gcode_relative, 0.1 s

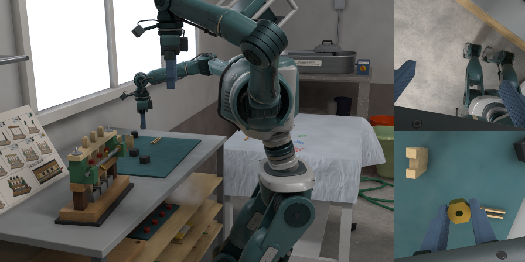R 480 -494 95, 0 -1 -100, 12 -99 1, 27. L 299 297 419, 0 0 -100, 0 -100 0, 110. Base. Camera 229 1532 613, 1 -97 -26, -100 0 -2

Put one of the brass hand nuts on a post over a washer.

T1 G91 G1 X0.5 Y7.0 Z11.1 A0.0 B0.3 C8.4 S17.2
